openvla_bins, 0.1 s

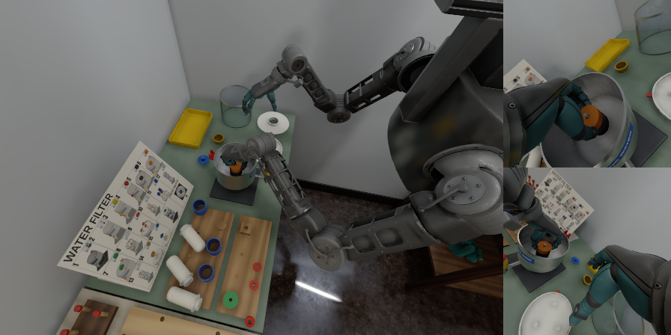R 36 -225 891, -3 57 82, -99 12 -12, 96, tips 15 -12 123, 21 106 124, 4 106 125, -13 107 122. L -63 -11 896, -3 56 83, 89 39 -23, 42, tips 15 -19 124, 24 -75 125, 7 -76 125, -10 -43 56. Base. Camera 1638, 3 -57 -82

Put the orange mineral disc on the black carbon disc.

128 128 128 128 128 128 255 128 128 128 128 128 128 128 128 128 128 128 128 128 130 130 128 128 128 71 128 128 128 128 128 128 128 128 128 128 128 128 128 128 128
